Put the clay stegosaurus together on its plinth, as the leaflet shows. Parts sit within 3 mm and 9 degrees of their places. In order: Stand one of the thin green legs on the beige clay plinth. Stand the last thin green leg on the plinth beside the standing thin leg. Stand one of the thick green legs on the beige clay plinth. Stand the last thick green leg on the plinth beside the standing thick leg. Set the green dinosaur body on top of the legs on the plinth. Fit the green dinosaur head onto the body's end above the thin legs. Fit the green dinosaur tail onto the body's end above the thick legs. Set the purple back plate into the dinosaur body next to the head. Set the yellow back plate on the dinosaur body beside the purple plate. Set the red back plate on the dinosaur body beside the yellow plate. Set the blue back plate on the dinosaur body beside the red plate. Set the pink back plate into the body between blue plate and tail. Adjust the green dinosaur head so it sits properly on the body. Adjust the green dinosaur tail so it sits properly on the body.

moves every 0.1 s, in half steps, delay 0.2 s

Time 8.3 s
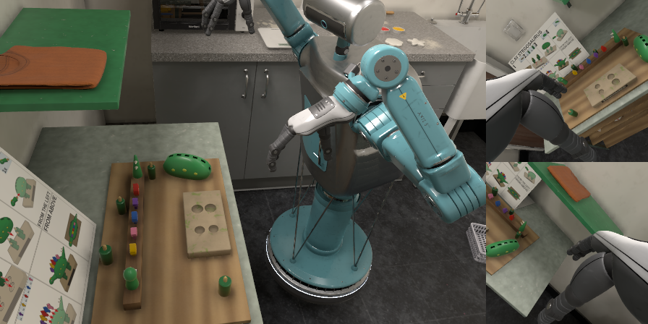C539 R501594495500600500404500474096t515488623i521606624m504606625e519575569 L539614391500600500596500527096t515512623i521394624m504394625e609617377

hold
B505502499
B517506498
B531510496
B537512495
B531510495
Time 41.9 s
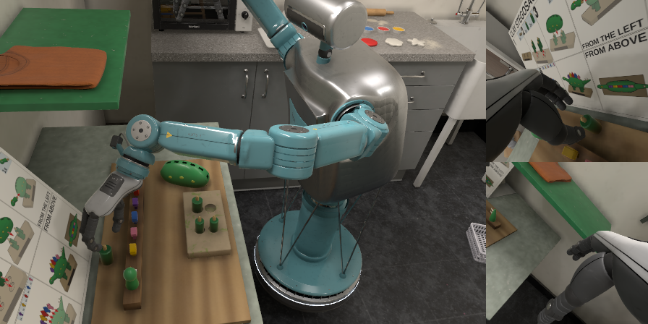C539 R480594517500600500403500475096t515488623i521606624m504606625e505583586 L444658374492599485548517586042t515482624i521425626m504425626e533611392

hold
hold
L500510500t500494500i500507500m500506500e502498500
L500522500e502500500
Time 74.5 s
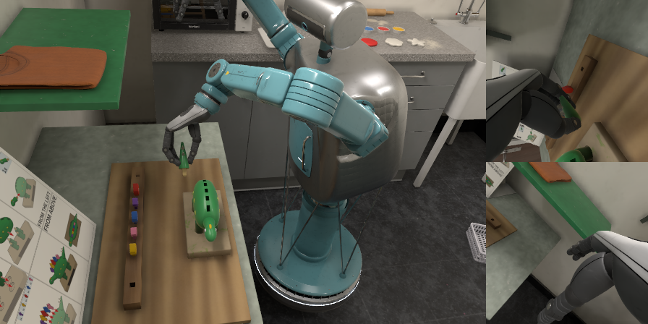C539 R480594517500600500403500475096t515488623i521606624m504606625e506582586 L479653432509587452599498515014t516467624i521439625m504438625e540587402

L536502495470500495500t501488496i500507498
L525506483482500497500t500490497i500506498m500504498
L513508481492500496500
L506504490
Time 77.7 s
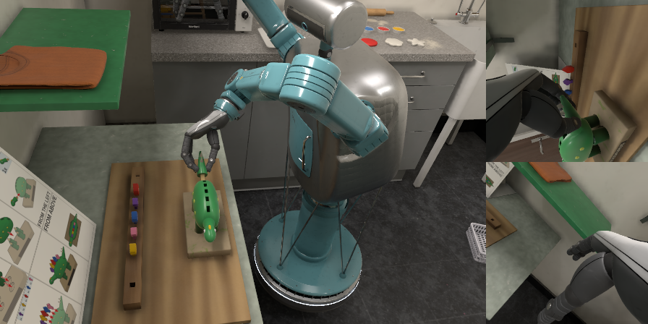C539 R480594517500600500403500475096t515488623i521606624m504606625e506582586 L489653427509570429599500513014t516467624i521438625m504438625e539583407

L502504490
L502504490
L502506490
L502506492
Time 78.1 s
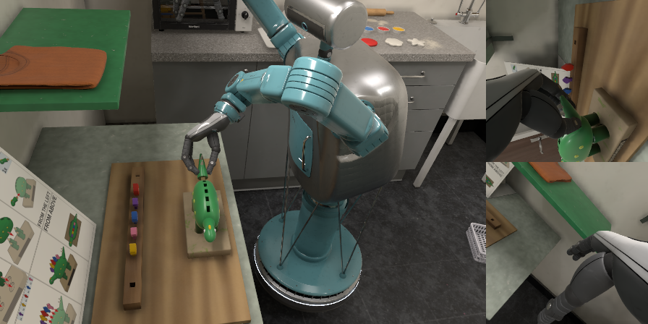C539 R480594517500600500403500475096t515488623i521606624m504606625e506582586 L490654425509570429599500513014t516468624i521439625m504438625e540584405

L502504492
L502504492e499512486
hold
hold
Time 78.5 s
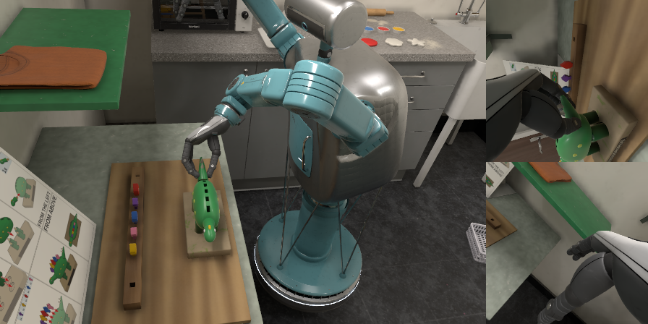C539 R480594517500600500403500475096t515488623i521606624m504606625e506582586 L490655423509570429599500513014t516468624i521439625m504438625e541585404

Lt501489497m500504498
hold
Lt501491498i500505499
Lt500496499i500502499m500502499
Lt500501500i500499500m500500501
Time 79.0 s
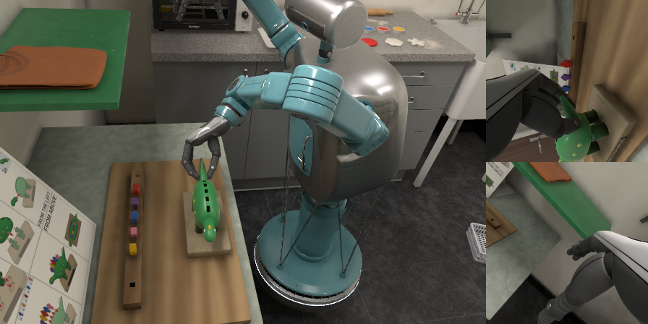C539 R480594517500600500403500475096t515488623i521606624m504606625e506582586 L490655422509570429599500513014t516468624i521439625m504438625e541586402

Lt500501500m500499500
Lt500502500i500498500m500498500
Lt500502500i500498500m500497500
Lt500505500i500495500m500494500
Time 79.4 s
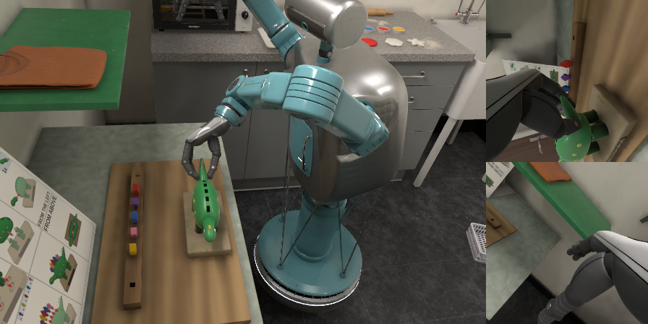C539 R480594517500600500403500475096t515488623i521606624m504606625e506582586 L490655422509570429599500513017t516469624i521437625m504437625e541586402

Lt500506500i500494500m500493500
Lm500495500
Lt500503500
hold
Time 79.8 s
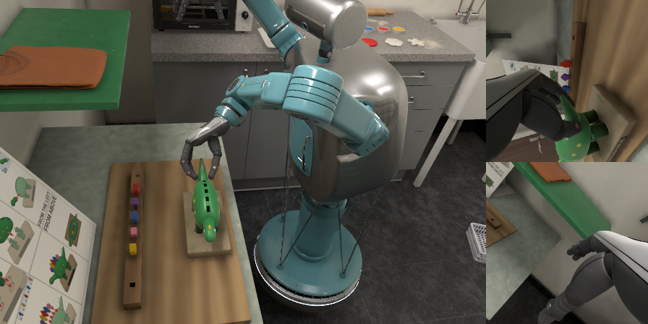C539 R480594517500600500403500475096t515488623i521606624m504606625e506582586 L490655422509570429599500513026t516474624i521433625m504432625e541586402

L498492508
L497482518
L495466534
L494454546
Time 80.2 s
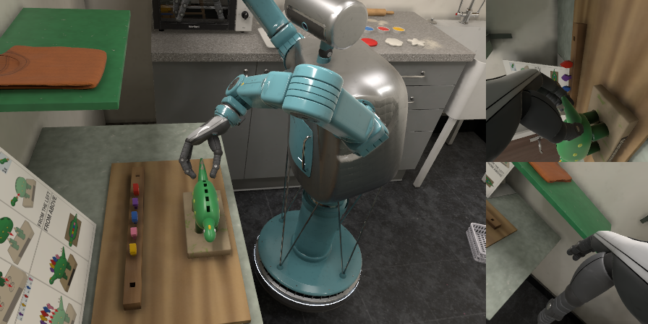C539 R480594517500600500403500475096t515488623i521606624m504606625e506582586 L490654423509570429599500513031t515476624i521430625m504429625e540586403

L494456544
L495468532
L499482516
L500494506
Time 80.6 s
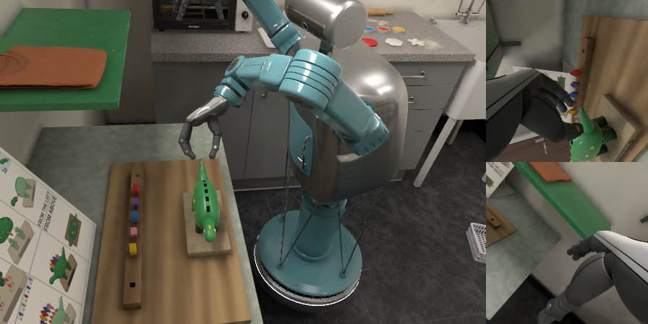C539 R480594517500600500403500475096t515488623i521606624m504606625e506582586 L489646432509570429599500513031t515476624i521430625m504429625e540582409

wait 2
Lt500501500i500498501
Lt500507501i499491502m500507496
Lt499519502i497479502m501519482
Lt500525501i495472500m502527462
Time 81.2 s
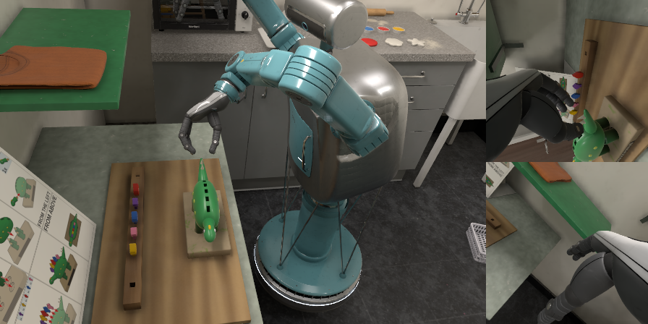C539 R480594517500600500403500475096t515488623i521606624m504606625e506582586 L489644433509570429599500513032t515476624i521430625m504429625e539581410

Lt500525499i495475497m502519460
Lt501519497i497485497m501507470
Lt500511497m501501488
Lm500500495
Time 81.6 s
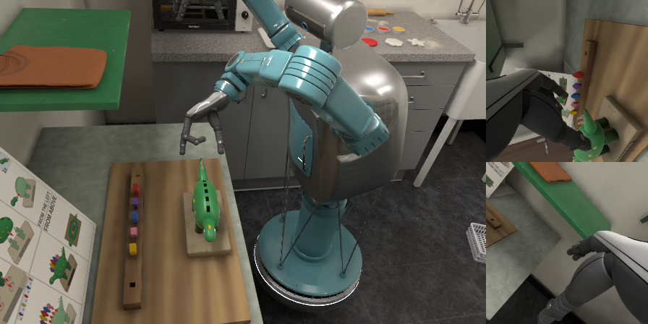C539 R480594517500600500403500475096t515488623i521606624m504606625e506582586 L489644433509570429599500513058t515501626i517401626m506456589e539581410

Lm500500497
L496498498502500500500t500495501i499505501
L488492492508498500500t500489501i499510501
L477486483514498501500t500484501i500512500
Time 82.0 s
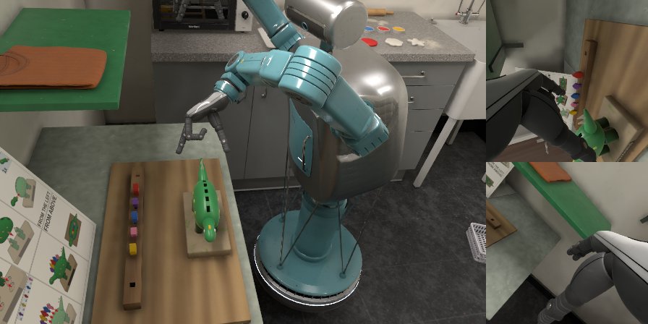C539 R480594517500600500403500475096t515488623i521606624m504606625e506582586 L489644433509570429599500513070t515512623i516396624m506457576e539581410

L465480471522498503500t500487500
L455476464528496505500t500488500i500508499e524514453
L448480458532496507500t500487500i500511500e524520451
L446488456532496507500t500487500i500513500e518526455
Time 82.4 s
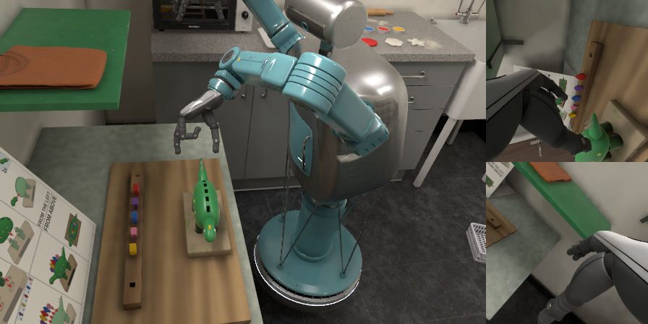C539 R480594517500600500403500475096t515488623i521606624m504606625e506582586 L484642430510577437599499514048t515497624i515410625m506457574e542583405

L444496454534496507500t500489500i500512500e512532458
L444506454534496507500t500491500i500511500
L446514454532496509500t500493500i500505500
L446524456532496509500t500498500i500504500
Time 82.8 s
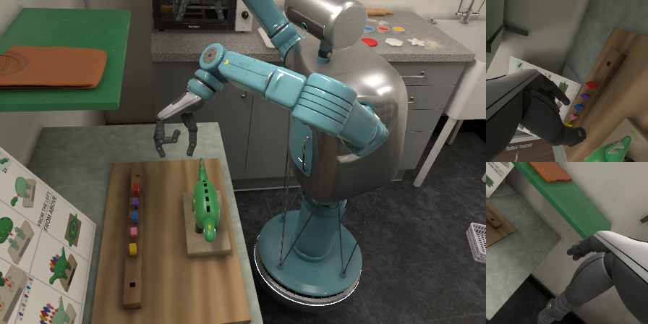C539 R480594517500600500403500475096t515488623i521606624m504606625e506583586 L473640422508590457599499517027t515482624i515424625m506457574e545588396

L444534456534496509500t500501500i499500500
L446542456534496509500t500498499i500505499m500499499
L450550458532496507500t500499500i500501500m500499500
L459550464526496507500t500497500i500503500e493540484
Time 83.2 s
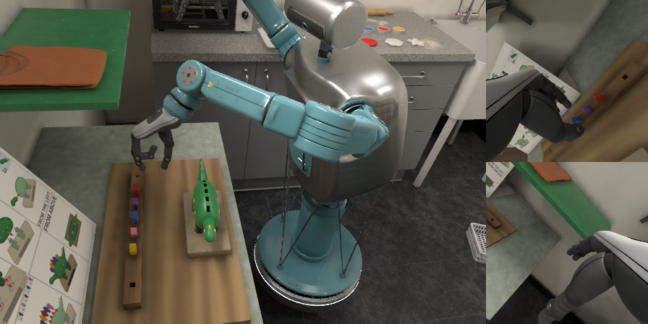C539 R480594517500600500403500475096t515488623i521606624m504606625e506582586 L462644414505597478598500520019t515477624i515429625m506457574e545597388

L475544479514498505500t501493499i501507499m500500498e498526490
L490532492506500504500t500499500i499500500m500500501
Lt500502500i500498500m500500501
hold
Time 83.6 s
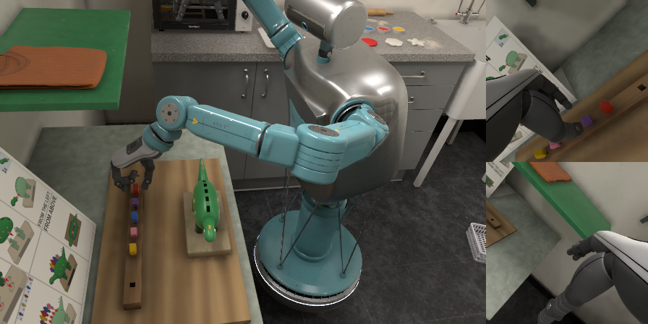C539 R480594517500600500403500475096t515488623i521606624m504606625e506582586 L452655407500600499597500523014t515474624i515433625m506456573e544606385

hold
L500500500
L500502500t500499500
L500516500t500496500i500504500
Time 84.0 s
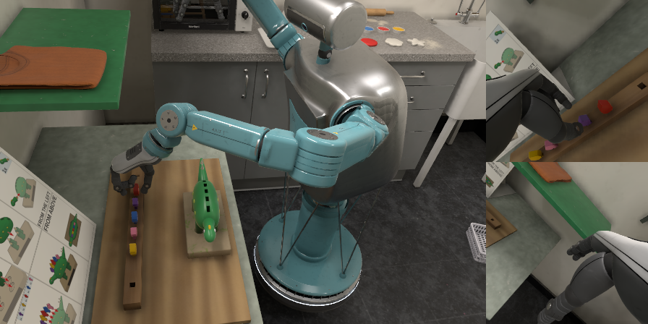C539 R480594517500600500403500475096t515488623i521606624m504606625e506583586 L452657407500600500597500522017t515476624i516431625m506456574e544607384

L500532500
L500542500t500496500
L500542500t500497500i500504500
L500528502t500497500
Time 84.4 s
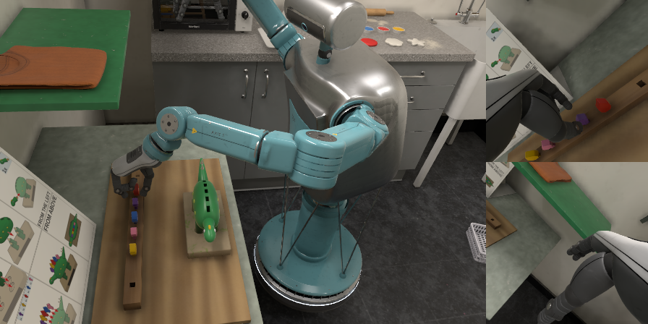C539 R480594517500600500403500475096t515488623i521606624m504606625e506583586 L452660407500600500597500522013t515473624i516434625m506456574e544609384

L500512500t500497500i500504500
Lt500497500i500504500
Lt500497500i500504500
Lt499497500i500504500
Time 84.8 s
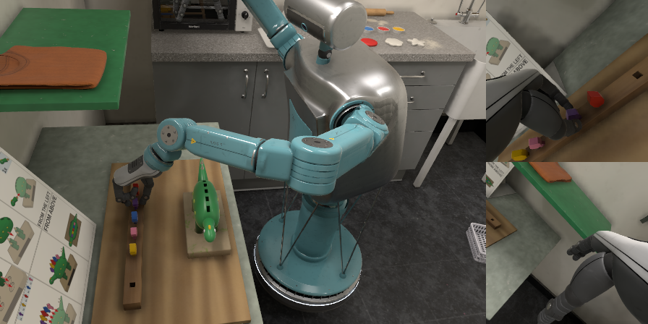C539 R480594517500600500403500475096t515488623i521606624m504606625e506583586 L452666407500600500597500522007t516470624i516438625m506456574e543611383

Lt499497500i500504500
Lt500496500i501505500
Lt501497499i501503499
Lt501493498i501508497m500500497
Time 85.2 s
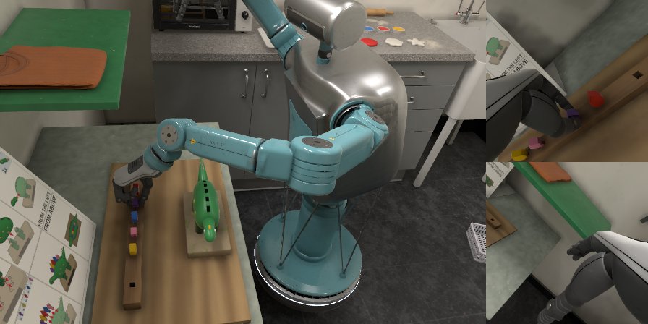C539 R480594517500600500403500475096t515488623i521606624m504606625e506583586 L452666407500600500597500522003t515467624i516442626m506456574e543611383

Lt501488496i502512495
Lm500500497
L500494500t501487496i502512496m500500497
L500480500m500500497
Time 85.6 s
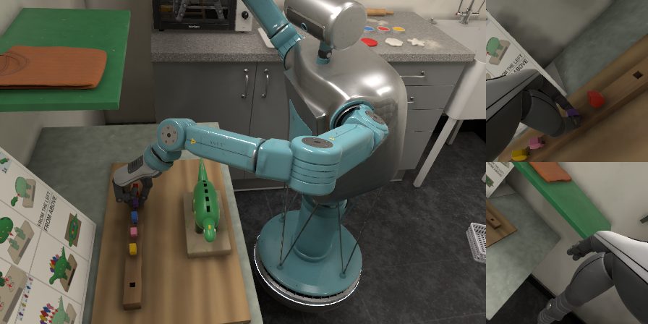C539 R480594517500600500403500475096t515488623i521606624m504606625e506583586 L452666407500600500597500522001t515466624i516443625m506456572e543611383

L504458498m500500497e506478502
L514432495e514468501
L532422489m500500497e532468491
L557430478
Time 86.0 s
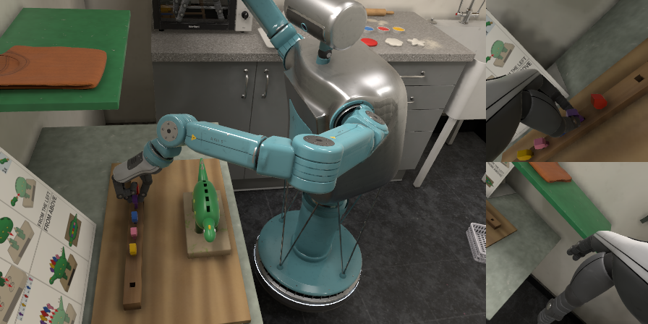C539 R480594517500600500403500475096t515488623i521606624m504606625e506583586 L452662407500600500597500522001t515465624i516443625m506456569e544609384

L579448469
L591462465m500500497
L595470464
L597474464500502498500
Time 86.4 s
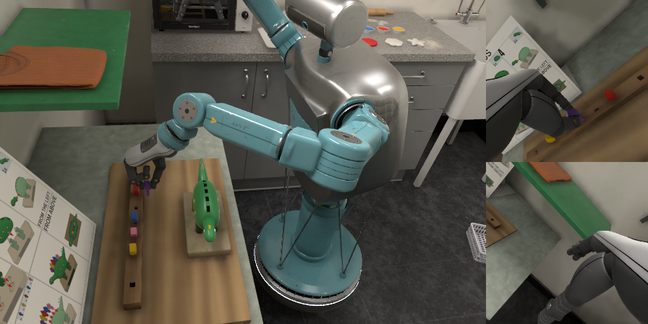C539 R480594517500600500403500475096t515488623i521606624m504606625e506582586 L461648403499600500597501523001t515465624i516444625m506456566e554604379

L597476464
L593476464
L579484469
L551500480
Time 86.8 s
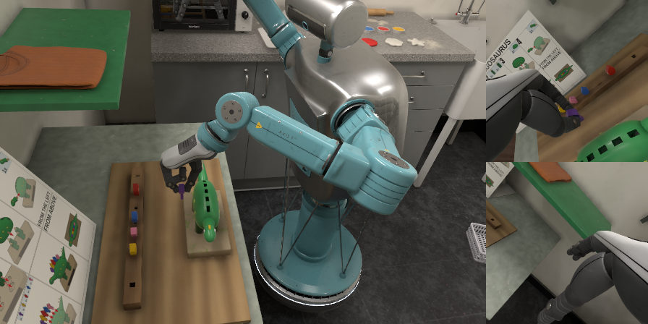C539 R480594517500600500403500475096t515488623i521606624m504606625e506582586 L483641395499600500598501522001t515465624i516444625m506456564e573609371

L526512491
L510512496
hold
L500500500
